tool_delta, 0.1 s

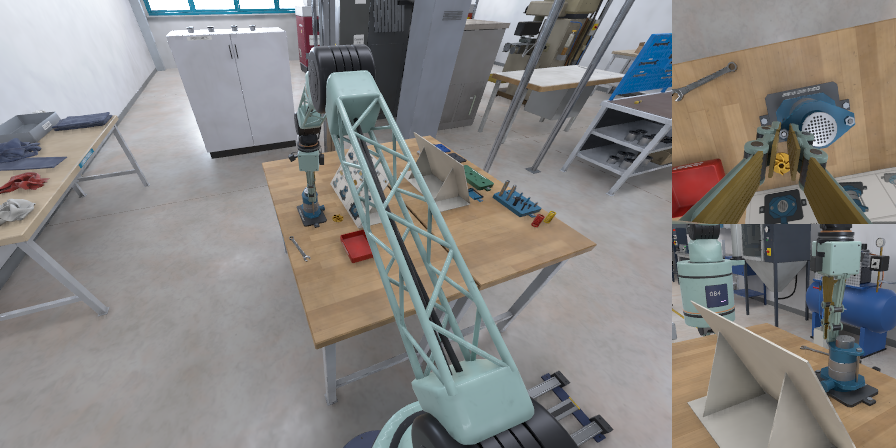R -111 706 992, 0 100 0, -1 0 100, 12. Camera 858, 0 66 75, 100 0 0

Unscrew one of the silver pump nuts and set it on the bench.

R500500500500500461496
